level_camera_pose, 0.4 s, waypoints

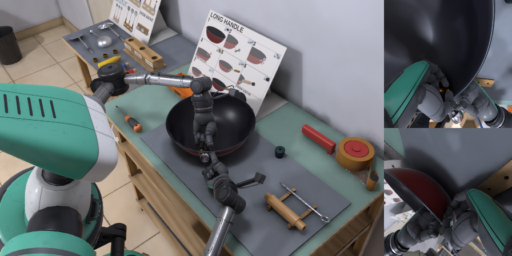R -10 868 806, -38 -28 88, 11 93 34, 0, tips 20 36 106, 20 55 109, 6 45 63, -10 43 56, -22 42 51. L -9 868 807, -2 37 -93, -6 -93 -37, 3, tips 19 -34 106, 18 -60 107, 6 -45 64, -10 -42 57, -22 -41 51. Base. Camera 952, -5 68 73, 100 8 0
R498717452462472588511593534000t500500500i500500500m500500500r500500500l500500500 L498717452498537407494407463003t500500500i500500500m500500500r500500500l500500500 B500500500

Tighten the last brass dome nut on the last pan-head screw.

R497717452461472588511593534000t500508497i501492495m500499502 L497716452497537407551421466004t499500500m500500504r500501502l501501503
